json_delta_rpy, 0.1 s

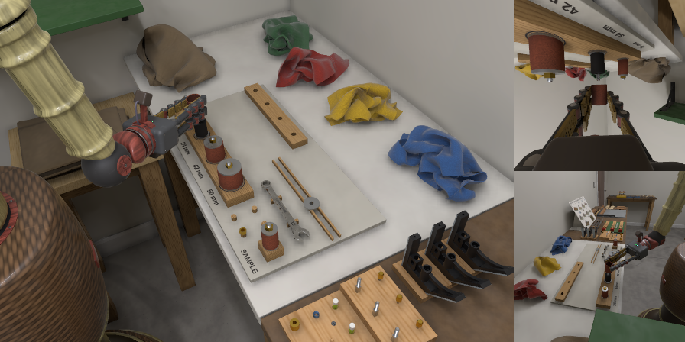R 498 137 128, 74 63 -23, -65 76 -1, 32. Base. Camera 310 -681 705, 27 67 -69, 90 -43 -7

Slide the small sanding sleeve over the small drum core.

{"arm": {"position": {"x": 0.2, "y": -0.1, "z": -2.3}, "rotation": {"roll": -0.3, "pitch": 0.1, "yaw": 0.0}, "grip": 0.22}}
